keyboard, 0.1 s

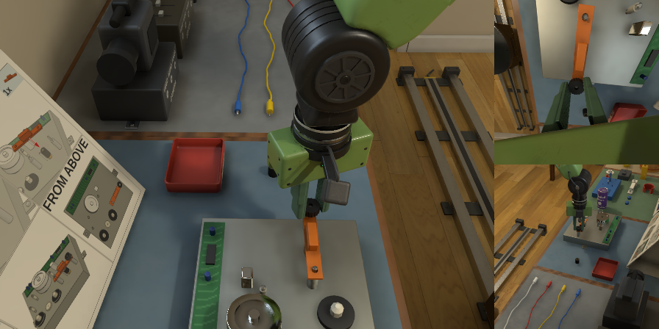R 78 466 374, 0 100 0, -94 0 -34, 23. Base. Camera 540, -1 71 70, 100 1 0

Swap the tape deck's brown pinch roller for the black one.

> q9 x23
